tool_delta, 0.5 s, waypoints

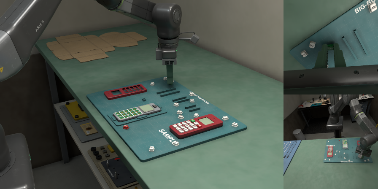R 68 474 1186, 0 100 0, -6 0 -100, 12. Base. Camera 507, -3 40 91, 100 6 0

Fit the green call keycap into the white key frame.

R423633486500500460497 B500500500
